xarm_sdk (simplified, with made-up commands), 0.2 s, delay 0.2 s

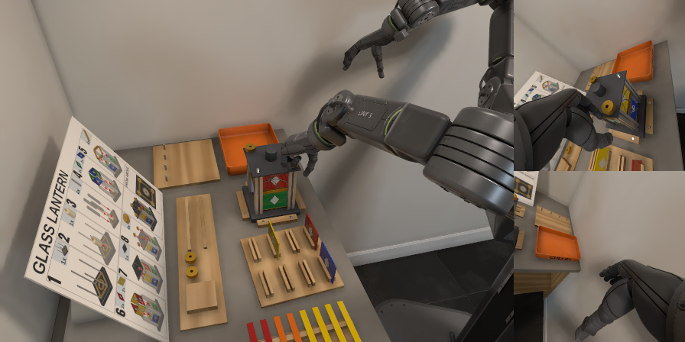R 400 -308 251, 0 0 -100, 95 -32 0, 81, tips 13 -10 103, 18 89 104, 3 90 105, -11 90 102, -24 88 86. L 518 43 165, 0 0 -100, -95 31 0, 16, tips 13 -19 104, 13 -59 105, 6 -37 63, -8 -34 55, -18 -33 50. Base. Camera 450 691 695, 19 -75 -64, -97 -23 -1
right.set_servo_cartesian([399.7, -308.4, 250.7, -179.9, -0.3, 71.2])
right.set_gripper_position(850)
right.move_thumb(12.6, -10.4, 103.3)
right.move_index(17.7, 89.0, 104.3)
right.move_middle(3.3, 89.6, 105.3)
right.move_ring(-10.5, 89.9, 102.2)
right.move_little(-23.7, 87.8, 85.8)
left.set_servo_cartesian([518.2, 42.6, 164.7, -179.9, 0.1, -108.0])
left.set_gripper_position(167)
left.move_thumb(13.1, -19.4, 104.3)
left.move_index(12.8, -58.9, 105.0)
left.move_middle(5.5, -36.8, 62.7)
left.move_ring(-7.9, -34.1, 55.2)
left.move_little(-17.7, -33.0, 49.6)
base.move(0.0, 0.0, 0.0)

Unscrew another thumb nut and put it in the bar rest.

right.set_servo_cartesian([400.0, -308.2, 250.6, -179.9, -0.3, 71.2])
left.set_servo_cartesian([550.1, 21.4, 164.1, -179.9, 0.1, -108.0])
left.set_gripper_position(165)
left.move_thumb(13.2, -19.6, 104.3)
left.move_index(12.8, -58.6, 105.0)
left.move_middle(5.5, -36.8, 61.9)
left.move_ring(-8.0, -34.1, 55.3)
left.move_little(-17.5, -32.2, 49.1)
base.move(0.0, 0.2, 0.0)
